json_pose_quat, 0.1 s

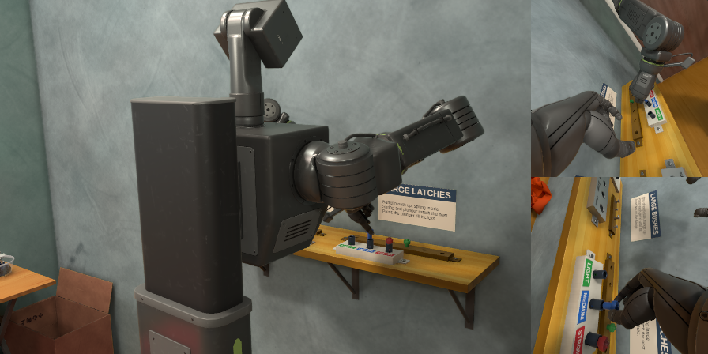R 488 11 69, 46 -37 -81, 66 75 4, 3, tips 13 26 104, 13 52 105, 4 33 77, -8 34 51, -17 33 46. L 476 179 199, 6 -13 -99, -40 91 -14, 25, tips 13 -13 104, 13 -65 106, 5 -36 63, -8 -33 55, -18 -33 50. Camera -734 -759 504, 72 66 -20, 67 -74 -3
{"right": {"position": [0.488, 0.011, 0.069], "rotation": [0.294, 0.343, 0.887, -0.092], "gripper": 0.003, "thumb": [0.013, 0.026, 0.104], "index": [0.013, 0.052, 0.105], "middle": [0.004, 0.033, 0.077], "ring": [-0.008, 0.034, 0.051], "little": [-0.017, 0.033, 0.046]}, "left": {"position": [0.476, 0.179, 0.199], "rotation": [0.015, -0.204, 0.976, -0.071], "gripper": 0.025, "thumb": [0.013, -0.013, 0.104], "index": [0.013, -0.065, 0.106], "middle": [0.005, -0.036, 0.063], "ring": [-0.008, -0.033, 0.055], "little": [-0.018, -0.033, 0.050]}}

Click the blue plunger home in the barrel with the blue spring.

{"right": {"position": [0.489, 0.011, 0.065], "rotation": [0.297, 0.343, 0.887, -0.091], "gripper": 0.000, "thumb": [0.014, 0.039, 0.100], "index": [0.015, 0.040, 0.101], "middle": [0.004, 0.033, 0.081], "little": [-0.018, 0.033, 0.047]}, "left": {"position": [0.476, 0.180, 0.199], "rotation": [0.015, -0.204, 0.976, -0.070]}}
